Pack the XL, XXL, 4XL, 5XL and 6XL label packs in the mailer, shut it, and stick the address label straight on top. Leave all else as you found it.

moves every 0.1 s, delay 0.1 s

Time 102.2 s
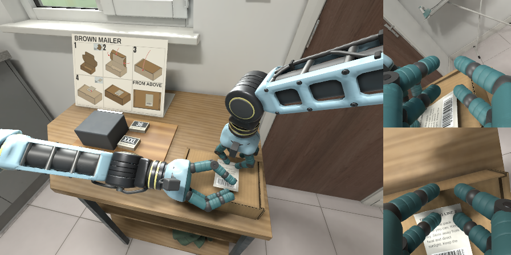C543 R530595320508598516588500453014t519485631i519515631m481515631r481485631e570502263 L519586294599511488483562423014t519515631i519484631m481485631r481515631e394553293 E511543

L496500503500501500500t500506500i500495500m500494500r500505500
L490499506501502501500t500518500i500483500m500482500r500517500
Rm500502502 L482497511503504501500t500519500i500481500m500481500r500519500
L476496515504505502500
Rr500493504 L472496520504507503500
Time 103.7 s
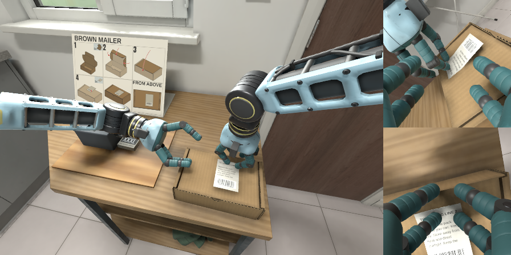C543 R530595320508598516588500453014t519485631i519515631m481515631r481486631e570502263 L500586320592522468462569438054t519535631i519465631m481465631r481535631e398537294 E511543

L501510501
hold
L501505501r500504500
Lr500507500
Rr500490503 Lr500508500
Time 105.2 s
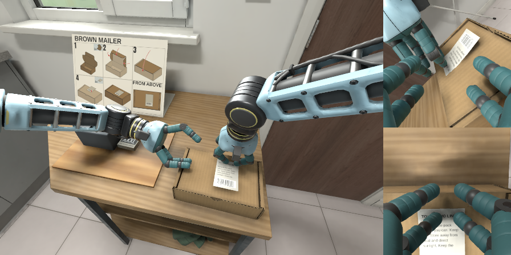C543 R528594322507596526597500475014t519485631i519515631m481515631r481486631e570501262 L500588320592523468462568438054t519535631i519465631m481465631r481531631e399538295 E511543

R495507480m500503501r500487503e491492490 L500506501
R495508476 Lr500521500
R494508475
R494507475m500502501 L500506501501500499500r500522499
R494508475e487490487 Lr500522499
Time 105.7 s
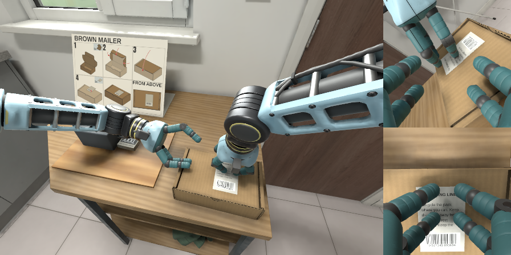C543 R526595313507596527597500475014t519485631i519515631m481515631r481484631e568498258 L500588320592523468462568438054t519535631i519465631m481465631r481532631e399538295 E511543

R493507475r500489503e482489484 Lr500523499
R492507477m500503502r500490503e479489483 Lr500524498
R491507480m500504502e479491485 Lr500524498
R489507488500500500500 Lr500525498
R487506497 Lr500525498
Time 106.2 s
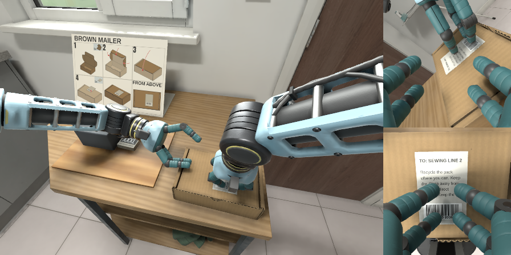C543 R523595304507596527597500475014t519485631i519515631m481515631r481487631e562493250 L500588320592523468461568438054t519535631i519465631m481465631r481533631e399537295 E511543

R490506508r500487503 Lr500526498
R496506517 Lr500526497
R502506524 Lr500527497
R505506527m500497500
R507506528m500497500r500493502 Lr500528497
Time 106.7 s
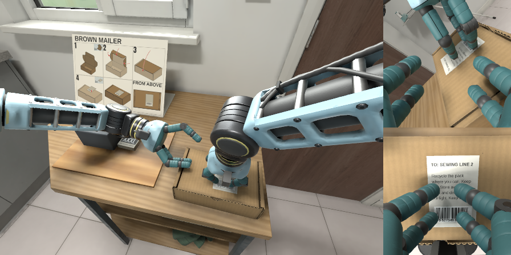C543 R521595308507596525597500476014t519485631i519515631m481518632r481481632e561494254 L500588321592523468461569438054t519535631i519465631m481465631r481533631e399538295 E511543

R507506528r500495502
R507506528m500498500 Lr500529497
R507506528r500498501 Lr500529496
R507506527m500498500r500499501e495507511 Lr500530496
R506506525r500500501 Lr500530496
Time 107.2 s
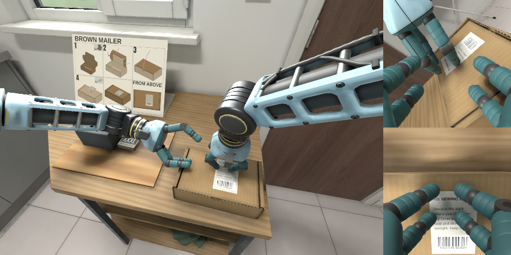C543 R524595319506597525597500476014t519485631i519515631m481516631r481479632e563498260 L500588321592523468462569438054t519535631i519465631m481465631r481533631e399538295 E511543

R505507519m500498500r500502501 Lr500530496
R503507512r500503500 Lr500531496
Rm500497500r500503500
Rr500504500 Lr500531495
Rm500496500r500505500 Lr500532495
R502505505r500506500 L499506501
R502494505m500495499r500507499 L498497503499500496500
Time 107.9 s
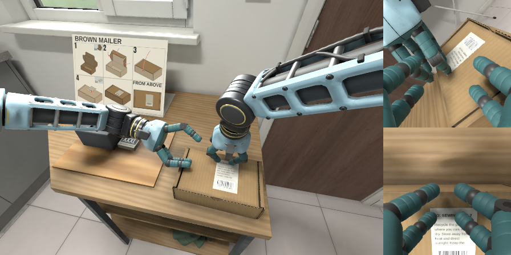C543 R524594323506597525597500476014t519485631i519515631m481517632r481480632e563499262 L500588321592523468462569439054t519535631i519465631m481465631r481534631e399538296 E511543

R504481503t500494500i500506500m500501499r500502499 L495486506498500493500r500532495
R513464496t500490500i500510500m500509499r500496498e525492484 L483476514497500491500
R524453486m500511500r500493499e543493477 L470469521498500490500r500521495
R538453478r500493499e561500475 L461467526499500491500r500506498
R548460474m500504500r500496500e570510474 L459470529499500492500r500483503
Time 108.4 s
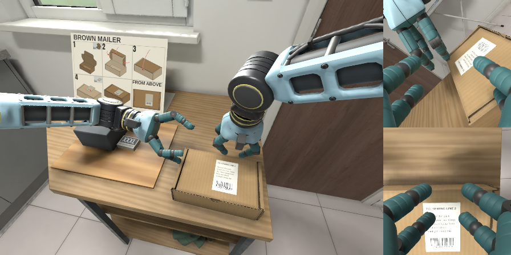C543 R529582320506596527597500476032t519476631i519524631m481523631r481477631e571497255 L494580325594513468468570436054t519535631i519465631m481465631r481563627e397538292 E511543

R554467473m500502500e574520474 L464476526498500494500r500474504
R554471474e570528474 L471482520499500495500r500477503e496507498
R548475477e557530477 L482489512r500486501e497507499
R538480481e542527482 L491495505500500498500
R524488487
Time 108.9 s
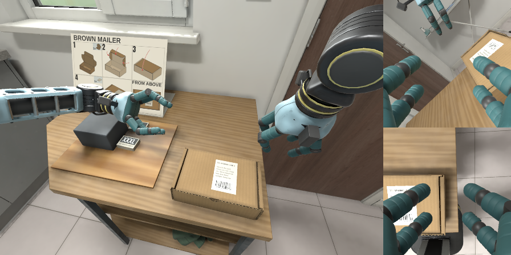C543 R550569310506596527597501476034t519475631i519525631m481525631r481475631e600505243 L480571335595506468474572435054t519535631i519465631m481465631r481538631e393540290 E511543

Lr500498500
L500500499
hold
hold
hold
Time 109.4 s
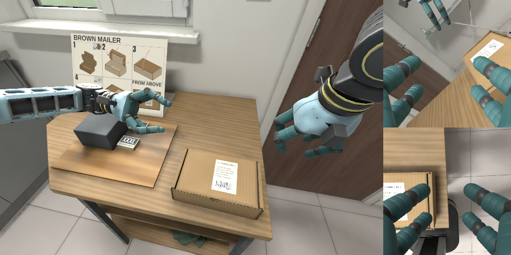C543 R554567308507596527597500475034t519475631i519525631m481525631r481474631e606509240 L480571335595505468474572435054t519535631i519465631m481465631r481536631e393541290 E511543

hold
R501500499 L501499498
L501499497
hold
R501500499
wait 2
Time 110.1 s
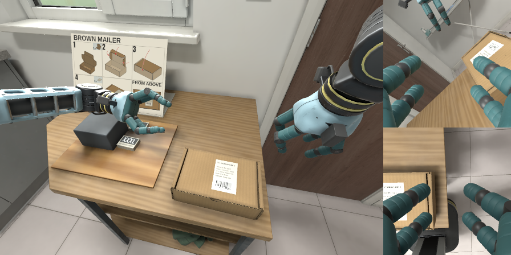C543 R554567308507596526597500475034t519475631i519525631m481525631r481474631e606509240 L480571334595505468474572435054t519535631i519465631m481465631r481536631e393541289 E511543

hold
hold
hold
hold
hold
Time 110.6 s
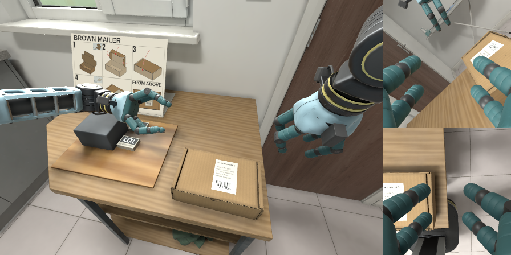C543 R555567308507596526597500475034t519475631i519525631m481525631r481474631e606509240 L480571334595505468474572435054t519535631i519465631m481465631r481536631e393541289 E511543

done
